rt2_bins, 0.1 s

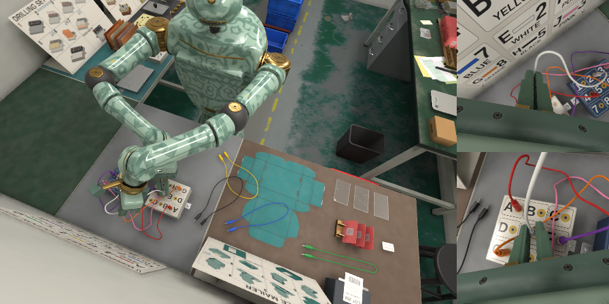R 625 12 89, 57 26 -78, 42 -91 0, 10. L 743 -25 229, 51 -25 -82, -70 -67 -23, 2. Base. Camera 761 273 875, -44 -11 -89, -36 93 6

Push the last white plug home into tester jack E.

0 128 128 127 128 128 128 254 128 128 128 128 128 128 255 128 128 128
